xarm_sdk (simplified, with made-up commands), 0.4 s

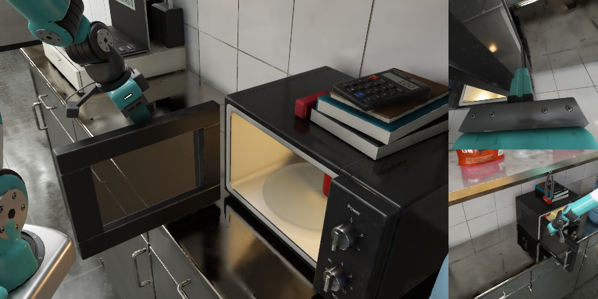R 603 -188 261, 26 -32 -91, 77 64 0, 0. Camera -123 -497 682, 83 16 -54, 19 -98 0
arm.set_servo_cartesian([602.6, -188.2, 261.5, -179.9, 24.5, 129.8])
arm.set_gripper_position(0)

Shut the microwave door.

arm.set_servo_cartesian([601.1, -191.1, 258.7, -179.9, 24.5, 129.9])
